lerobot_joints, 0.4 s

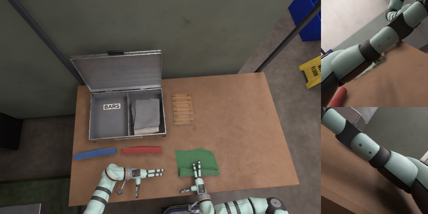R joints 57 28 -85 110 19 -107 146, 464 0 815, 47 18 -87, 88 -13 45, 81, tips 103 4 28, 22 120 82, -5 137 73. L joints 66 67 -83 74 -33 76 61, 484 230 876, -18 -50 -85, -15 87 -47, 81, tips 103 -4 28, 23 -121 81, 4 -129 85. Torso joints 236. Base. Camera 489 180 1891, 34 -4 -94, -9 -100 0
{"right_j1.pos": 57.4, "right_j2.pos": 28.2, "right_j3.pos": -85.1, "right_j4.pos": 109.7, "right_j5.pos": 18.9, "right_j6.pos": -107.3, "right_j7.pos": 146.0, "right_grip.pos": 100, "right_thumb_x.pos": 103.1, "right_thumb_y.pos": 3.5, "right_thumb_z.pos": 28.3, "right_index_x.pos": 22.3, "right_index_y.pos": 120.3, "right_index_z.pos": 81.6, "right_middle_x.pos": -4.7, "right_middle_y.pos": 136.7, "right_middle_z.pos": 73.5, "left_j1.pos": 66.2, "left_j2.pos": 66.6, "left_j3.pos": -82.8, "left_j4.pos": 73.6, "left_j5.pos": -33.2, "left_j6.pos": 76.1, "left_j7.pos": 61.5, "left_grip.pos": 100, "left_thumb_x.pos": 103.1, "left_thumb_y.pos": -3.8, "left_thumb_z.pos": 28.1, "left_index_x.pos": 22.8, "left_index_y.pos": -120.7, "left_index_z.pos": 81.4, "left_middle_x.pos": 3.7, "left_middle_y.pos": -129.1, "left_middle_z.pos": 85.5, "t1.pos": 236.4, "forward.pos": 0.0, "left.pos": 0.0, "turn_left.pos": 0.0}

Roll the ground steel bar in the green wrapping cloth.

{"right_j1.pos": 57.3, "right_j2.pos": 28.3, "right_j3.pos": -85.3, "right_j4.pos": 109.3, "right_j5.pos": 18.8, "right_j6.pos": -106.4, "right_j7.pos": 146.4, "right_grip.pos": 100, "right_thumb_x.pos": 103.2, "right_thumb_y.pos": 3.0, "right_thumb_z.pos": 28.1, "right_index_x.pos": 22.2, "right_index_y.pos": 120.2, "right_index_z.pos": 81.7, "right_middle_x.pos": 15.8, "right_middle_y.pos": 126.7, "right_middle_z.pos": 87.1, "left_j1.pos": 66.2, "left_j2.pos": 66.5, "left_j3.pos": -82.8, "left_j4.pos": 73.3, "left_j5.pos": -33.2, "left_j6.pos": 76.3, "left_j7.pos": 61.3, "left_grip.pos": 100, "left_thumb_x.pos": 103.3, "left_thumb_y.pos": -3.6, "left_thumb_z.pos": 28.1, "left_index_x.pos": 22.6, "left_index_y.pos": -120.3, "left_index_z.pos": 80.8, "left_middle_x.pos": 3.7, "left_middle_y.pos": -129.1, "left_middle_z.pos": 85.6, "t1.pos": 236.2, "forward.pos": -0.2, "left.pos": -0.1, "turn_left.pos": 0.0}
